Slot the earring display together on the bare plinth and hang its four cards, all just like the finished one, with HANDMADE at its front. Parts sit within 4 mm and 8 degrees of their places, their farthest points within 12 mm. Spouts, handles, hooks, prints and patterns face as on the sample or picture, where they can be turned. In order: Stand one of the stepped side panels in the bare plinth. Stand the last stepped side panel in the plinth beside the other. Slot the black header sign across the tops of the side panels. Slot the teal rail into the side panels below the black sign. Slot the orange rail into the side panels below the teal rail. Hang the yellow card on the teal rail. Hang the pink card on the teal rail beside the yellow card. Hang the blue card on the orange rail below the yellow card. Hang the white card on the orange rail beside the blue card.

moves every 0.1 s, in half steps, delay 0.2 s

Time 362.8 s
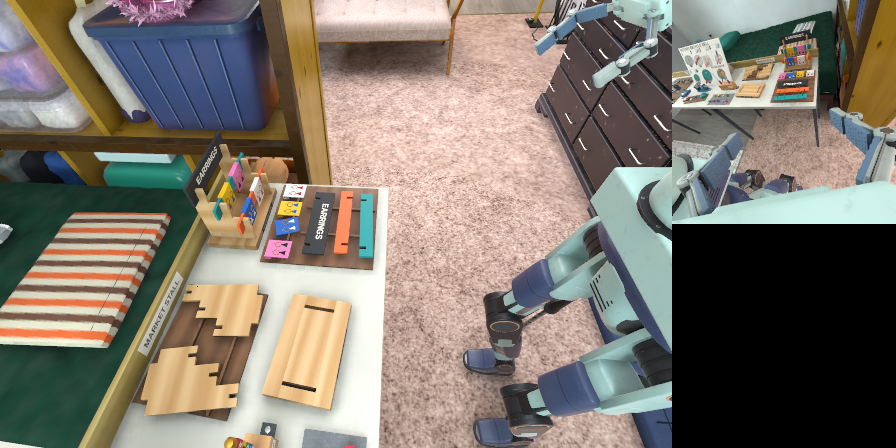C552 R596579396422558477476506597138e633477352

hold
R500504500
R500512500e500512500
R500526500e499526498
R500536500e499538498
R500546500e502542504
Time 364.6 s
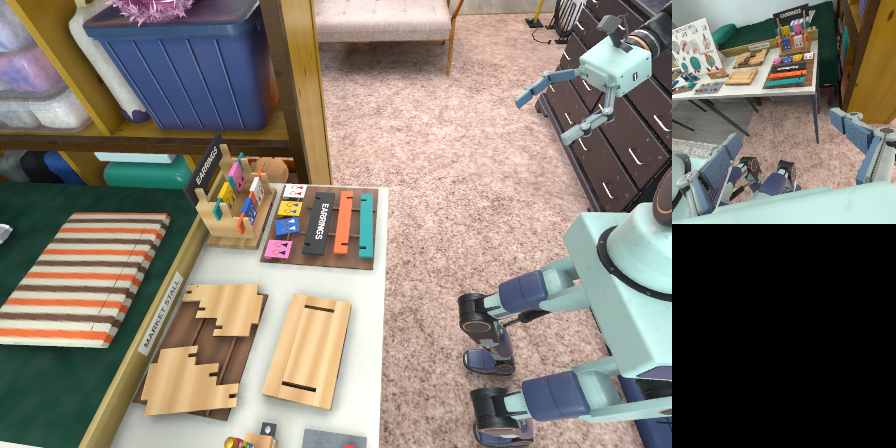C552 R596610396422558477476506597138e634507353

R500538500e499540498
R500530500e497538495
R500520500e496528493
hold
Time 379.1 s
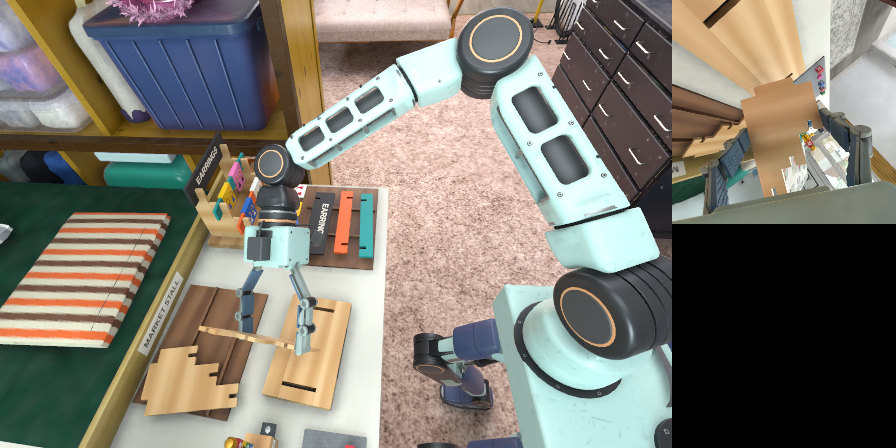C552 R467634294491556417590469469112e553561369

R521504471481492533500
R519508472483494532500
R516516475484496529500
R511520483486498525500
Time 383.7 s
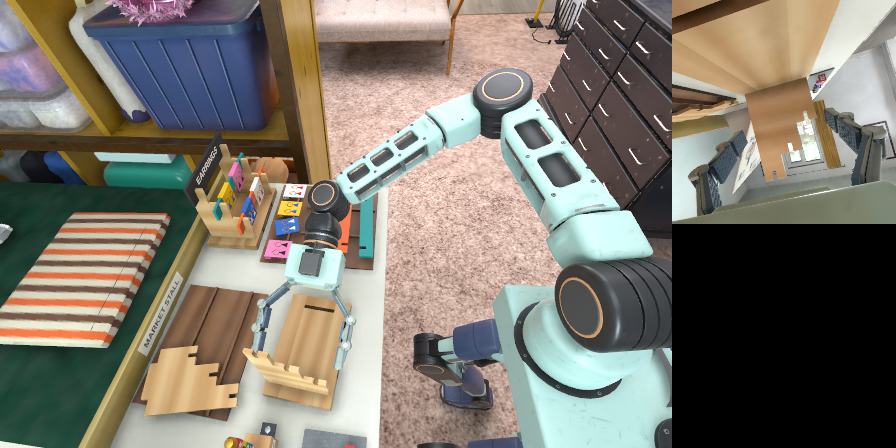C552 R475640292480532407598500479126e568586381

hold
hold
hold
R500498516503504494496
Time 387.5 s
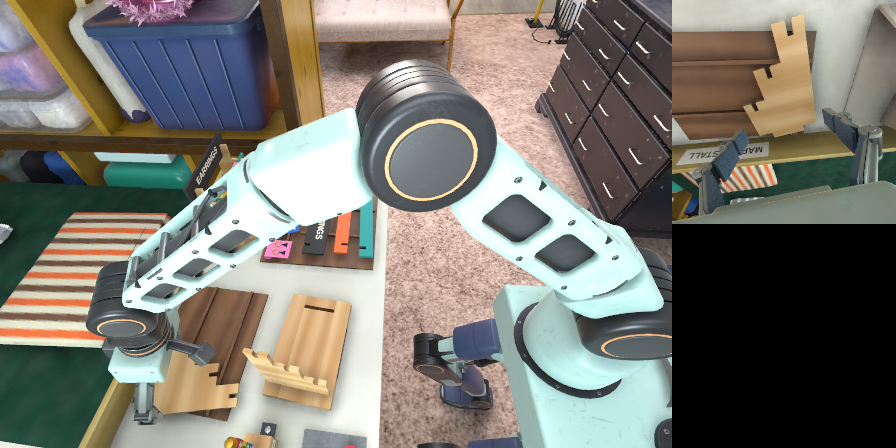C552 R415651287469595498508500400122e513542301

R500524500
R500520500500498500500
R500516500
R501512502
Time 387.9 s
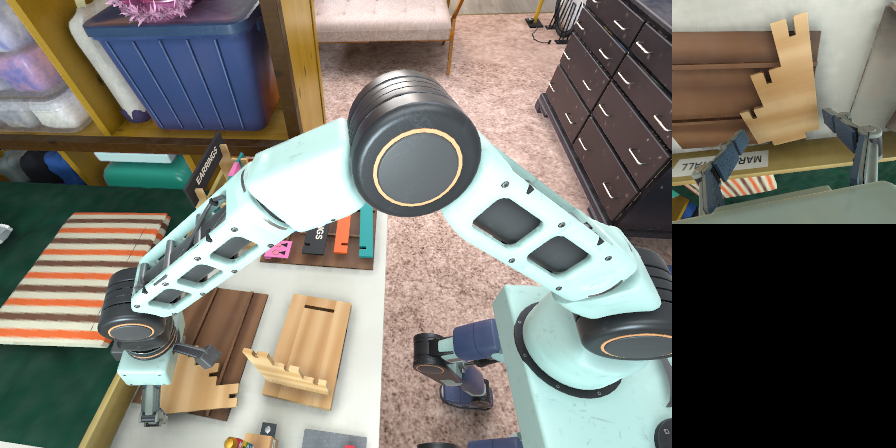C552 R415656287470595497509499400122e511545302

R500508500
hold
R500500500
R500500500500500500479
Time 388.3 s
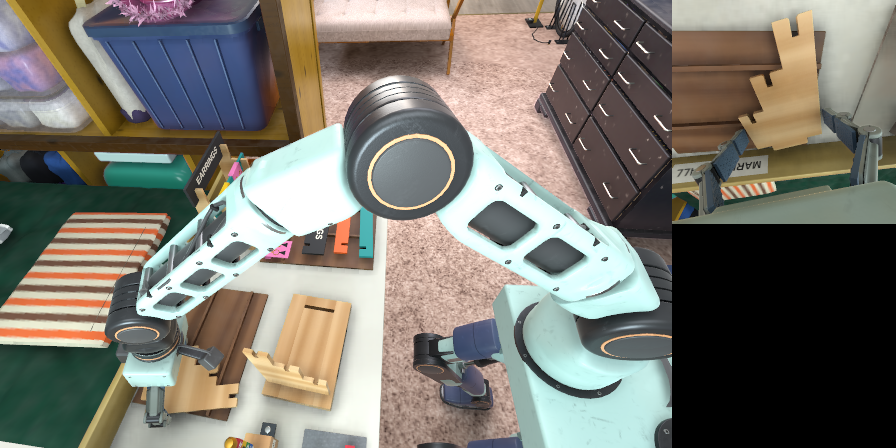C552 R415658287470595496509499400122e511545302

R500500500
hold
hold
hold
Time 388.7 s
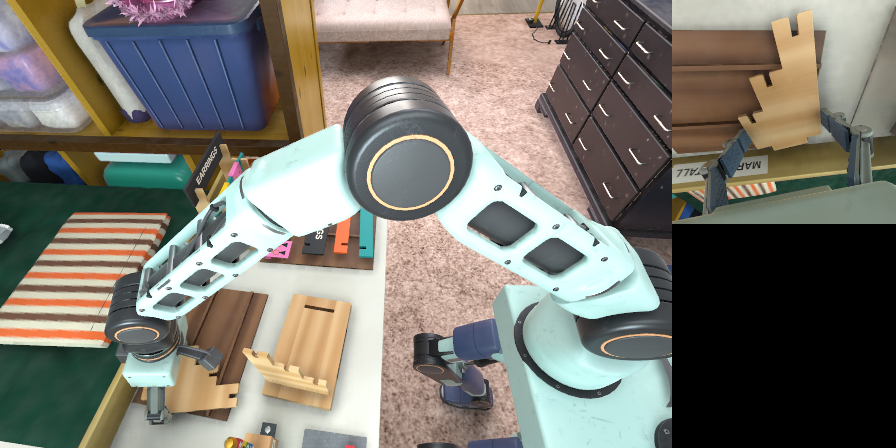C552 R415658287470595496509499400113e511545302

hold
R500498500
R500490500
R500480500
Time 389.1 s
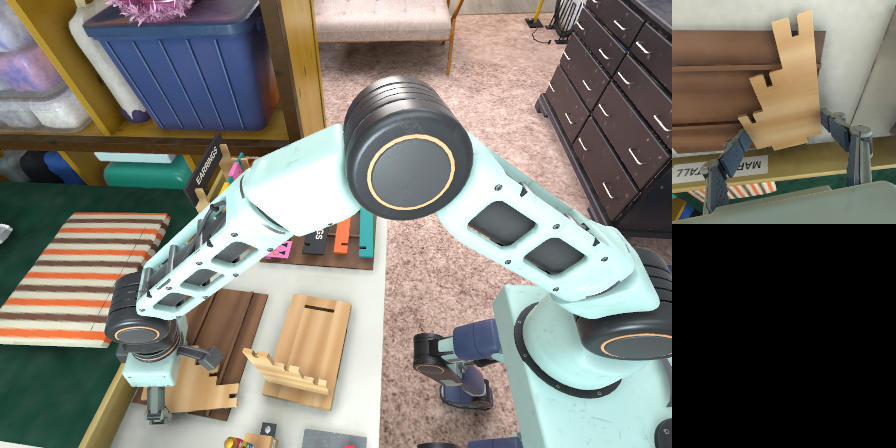C552 R415658287470595496509499400112e511545302

R500474500
R500476500
R500482500
R500488500
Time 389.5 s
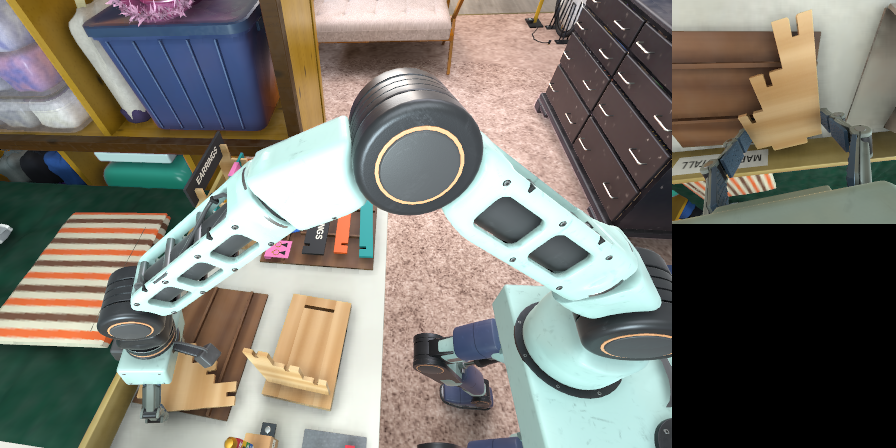C552 R415653287470595496509499400112e512543302

hold
hold
hold
R502492508494506501500e506498520
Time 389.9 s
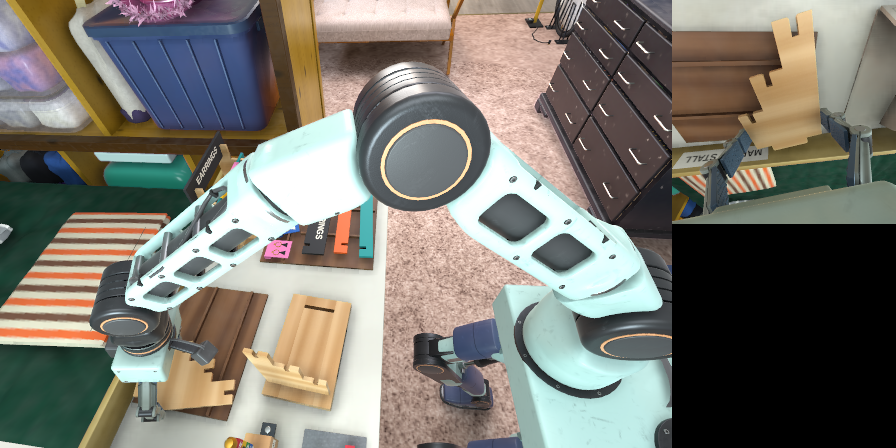C552 R415651287470595496509499400112e513543302

R505482518487514500500
R510474527478520498500
R512470527474522498500
R515468533471524497500
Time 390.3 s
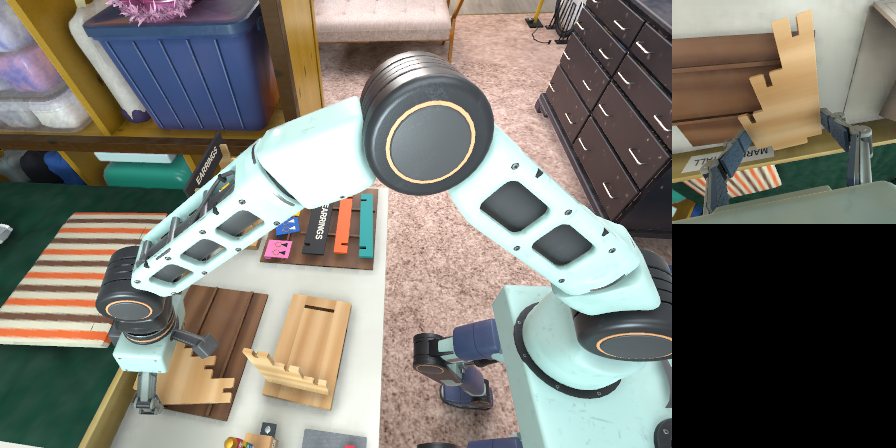C552 R417648290469595491500490400112e515541307

R518468534471524497500
R520472533472524494500
R523472531471524493500
R527474529471524493500
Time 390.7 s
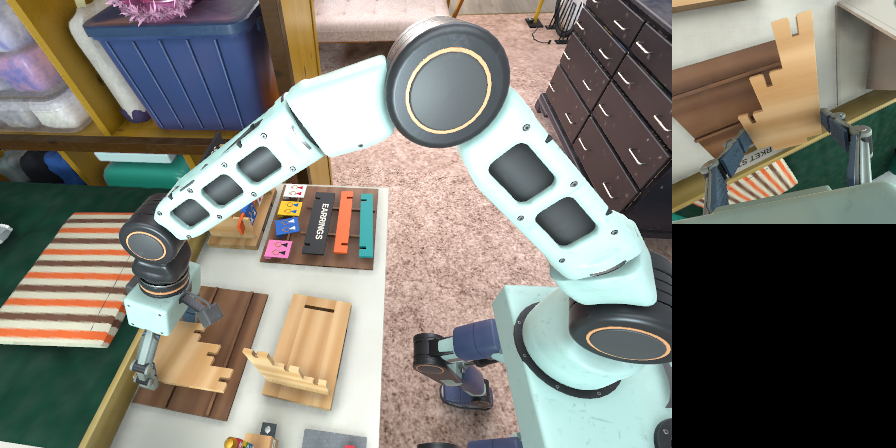C552 R421641298469592475479467408112e521539318

R529478530473522492500
R531480529472522490500
R533482528471522488500
R536484526471522488500
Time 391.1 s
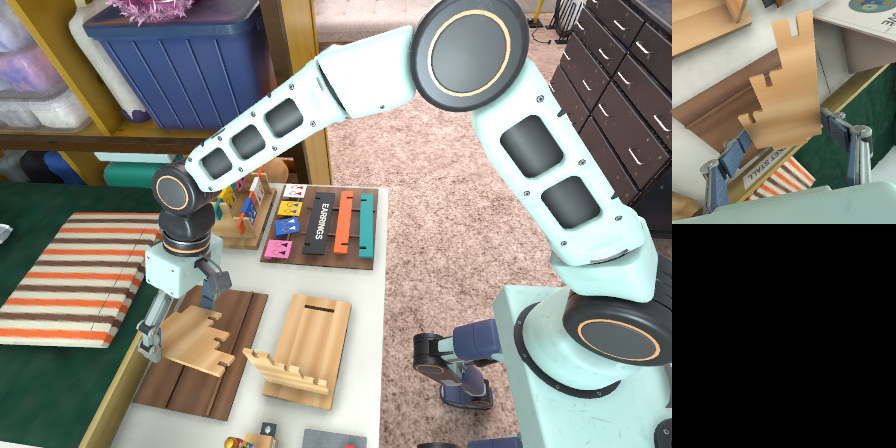C552 R427636304469588463463453420112e528537327

R538486525471522488500
R540488524472522486500
R542490523472520486500
R543494520474518485500
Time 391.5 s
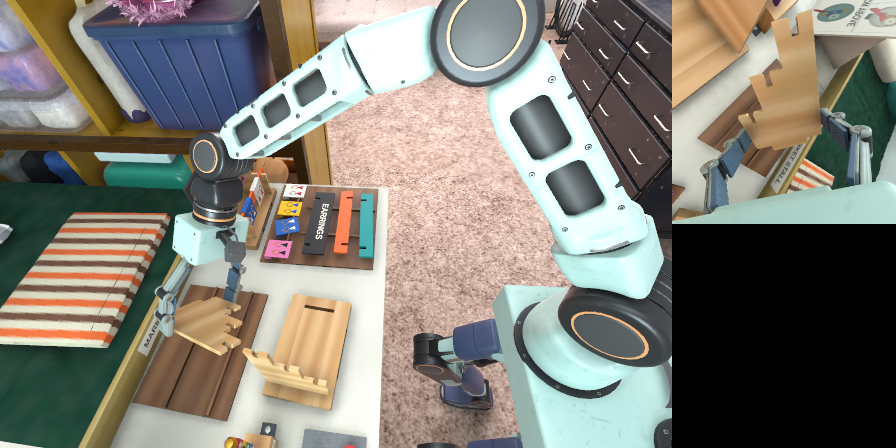C552 R436633310469580449444441442112e534536334

R544494519473518483500
R545496517472518481500
R545498517472518481500
R545500517472518481500
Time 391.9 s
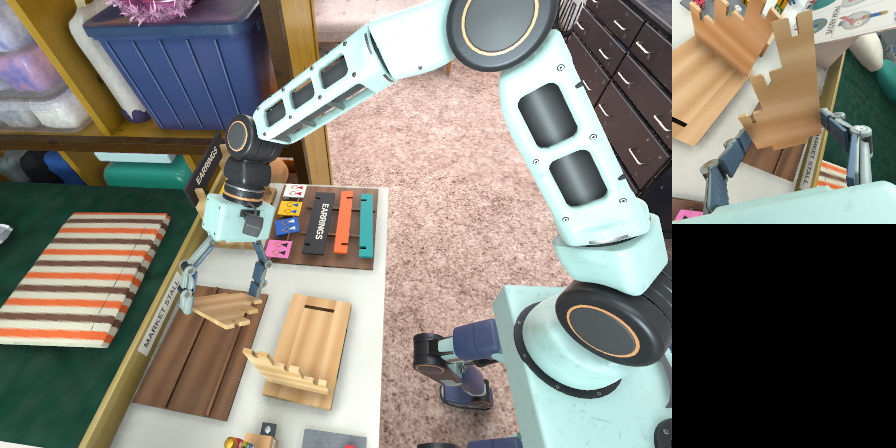C552 R444632313470573439431439461112e540537340

R546502514471516479500
R546504514473514478500
R548506513474514477500
R547506511474514477500e516516530
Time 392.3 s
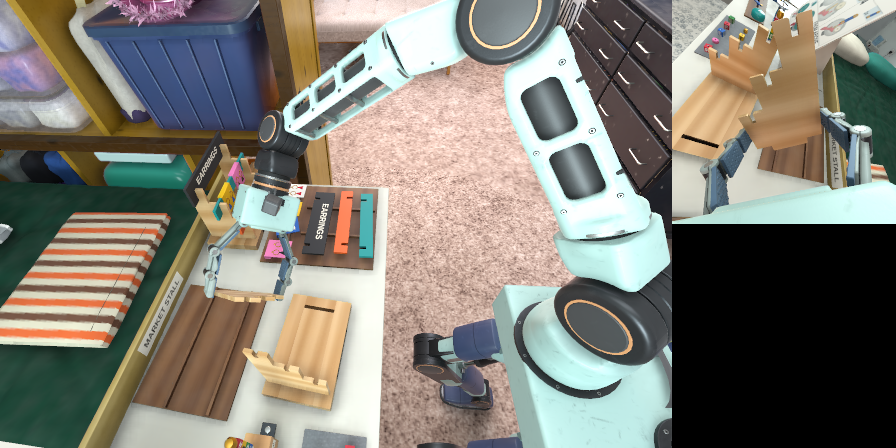C552 R455632317472563428418445483112e544539346

R546508510473512476500
R546510510473512476500
R545512508473510476500
R545514508473510476500
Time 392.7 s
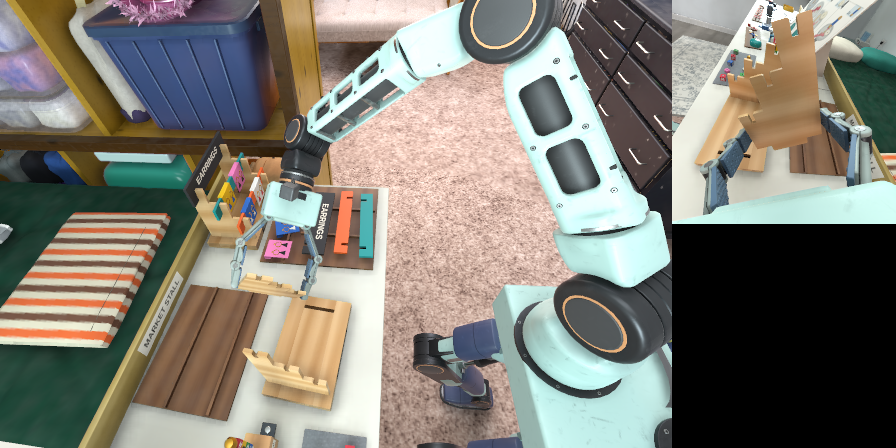C552 R466634319475551418408461504112e547542352

R545516508472510474500
R546518505474508473500
R543522504477506474500
R536526504478504476500
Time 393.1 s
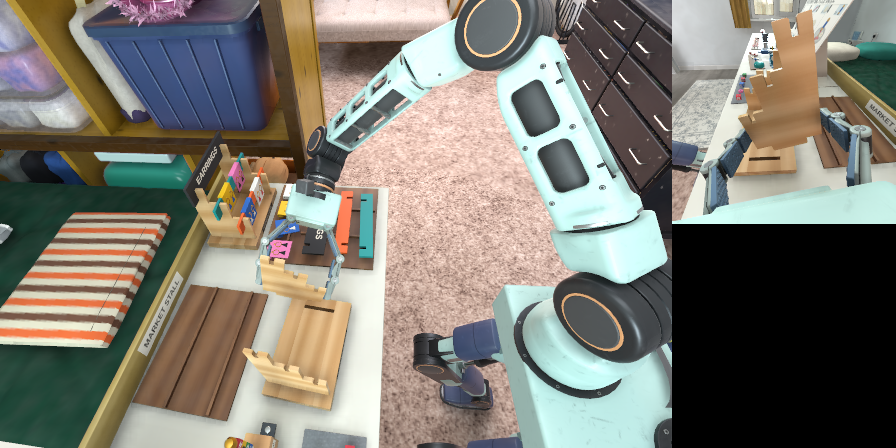C552 R476638321477539411403482517112e548547357

R529528503482504478500
R517524502487502484500
R509518500494500492500
R503512501
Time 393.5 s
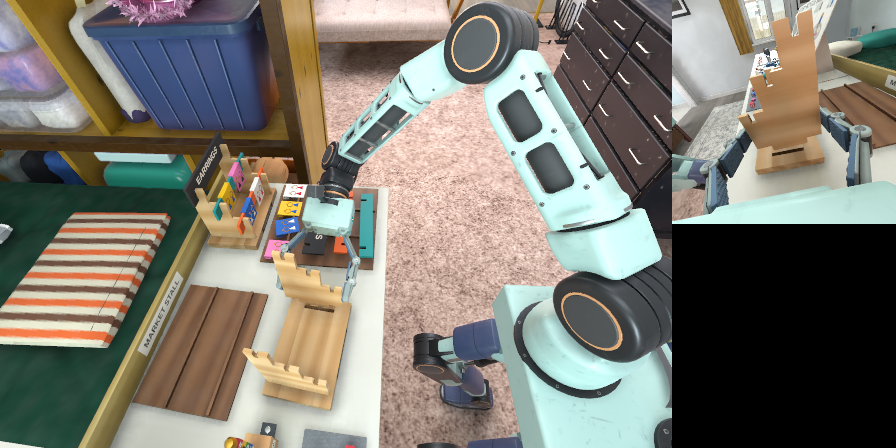C552 R481642321480531407402498521112e547554362

hold
R500500500
hold
hold
hold
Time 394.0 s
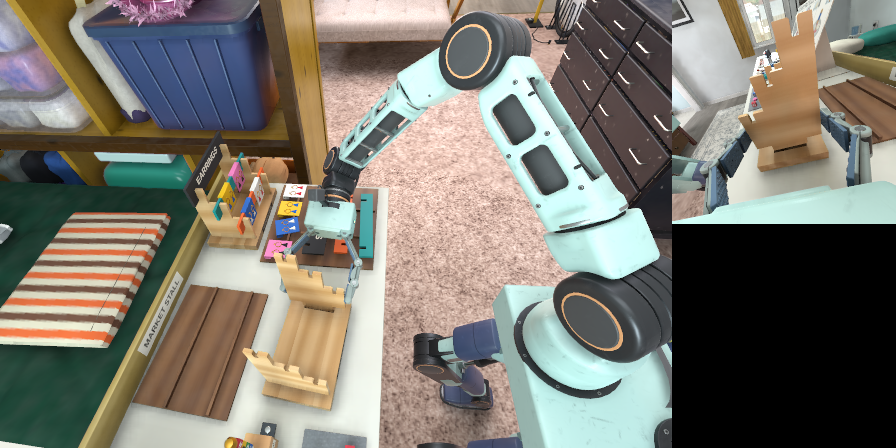C552 R481644321480531407402499520112e547556363

R502502499499502498500
R501506497
R501508497
R502508499
R500508500
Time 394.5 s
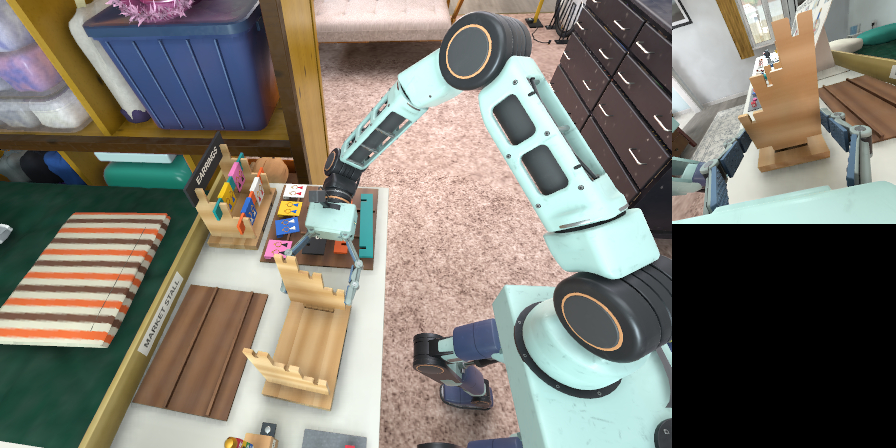C552 R481645321480530407402500521112e547556363

R500508500
R500508500
R500508500
R500508500
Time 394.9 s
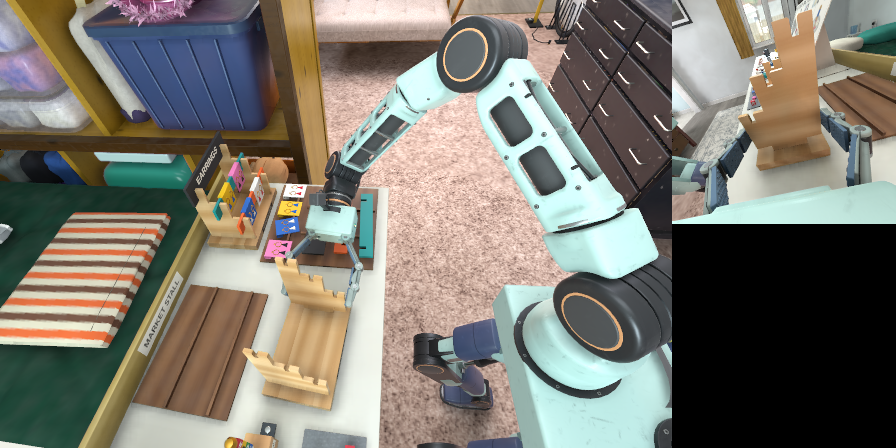C552 R482647321480530407402500521112e546557363

R500510500
R500512500
R500514500
R500514500
